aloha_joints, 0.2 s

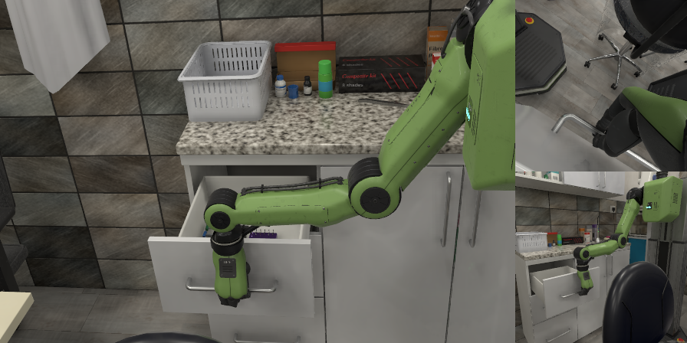R joints 29 -4 58 -88 -87, 524 -149 74, -1 -55 -84, 0 84 -55, 0, tips 15 39 124, 21 52 126, 2 50 124, -13 54 122. Torso joints 704. Camera 289 802 943, 16 -84 -51, -99 -14 -8
[0.505, -0.078, 1.017, -1.529, -1.521, 0.00, 0.015, 0.039, 0.124, 0.021, 0.052, 0.126, 0.002, 0.050, 0.124, -0.013, 0.054, 0.122, 0.704]

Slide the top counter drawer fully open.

[0.503, -0.088, 1.028, -1.529, -1.518, 0.00, 0.021, 0.077, 0.101, 0.019, 0.024, 0.112, 0.005, 0.041, 0.119, -0.012, 0.049, 0.119, 0.704]
